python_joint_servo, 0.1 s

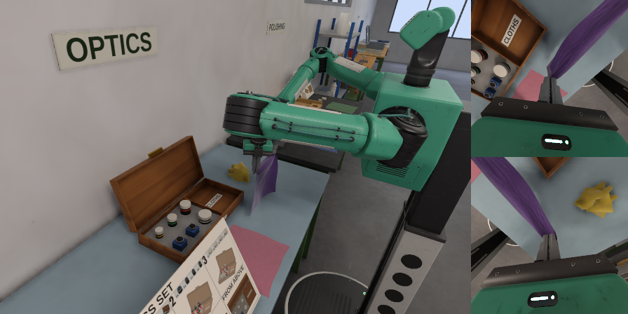R joints 103 26 -119 112 -88 64 -160, 504 -79 238, 1 1 -100, 88 -47 1, 1. L joints 100 32 -116 112 -90 68 -163, 508 112 237, 0 0 -100, -88 -47 0, 2. Torso joints 777. Base. Camera 155 1039 829, 38 -79 -48, -88 -46 6
right.servo_j([1.793, 0.451, -2.078, 1.946, -1.541, 1.110, -2.784])
right.gripper.move(0.001)
left.servo_j([1.742, 0.551, -2.023, 1.960, -1.573, 1.180, -2.842])
left.gripper.move(0.002)
torso.move(0.777)
base.move(0.000, 0.000, 0.000)

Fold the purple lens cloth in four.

right.servo_j([1.793, 0.450, -2.075, 1.939, -1.533, 1.114, -2.792])
right.gripper.move(0.000)
left.servo_j([1.743, 0.551, -2.021, 1.957, -1.569, 1.182, -2.845])
left.gripper.move(0.000)
